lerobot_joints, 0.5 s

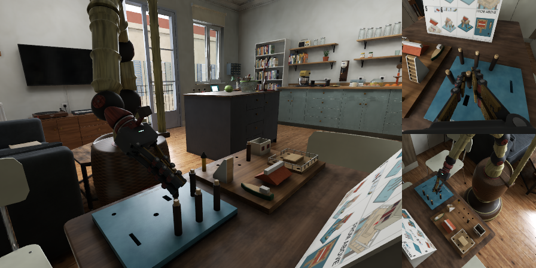R joints 23 8 27 120 110 38 30, 601 -65 832, 70 33 -63, 43 -90 1, 14. Torso joints 52. Camera 1006 -272 1062, -79 56 -25, 58 81 -3
{"j1.pos": 22.7, "j2.pos": 7.9, "j3.pos": 26.7, "j4.pos": 120.4, "j5.pos": 110.1, "j6.pos": 37.8, "j7.pos": 30.1, "grip.pos": 11, "t1.pos": 52.0}

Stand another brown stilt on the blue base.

{"j1.pos": 22.8, "j2.pos": 8.5, "j3.pos": 27.4, "j4.pos": 119.8, "j5.pos": 110.9, "j6.pos": 38.1, "j7.pos": 29.0, "grip.pos": 7, "t1.pos": 52.0}
